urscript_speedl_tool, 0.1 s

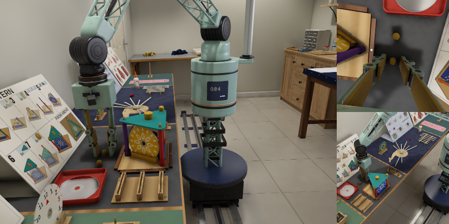R -247 402 760, 0 100 0, -100 0 0, 42. Camera 429, -2 34 94, 100 4 0

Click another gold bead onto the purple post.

speedl(in_tool([0.000, 0.000, 0.000, 0.00, 0.00, 0.00]), a=5)
rq_move(253)
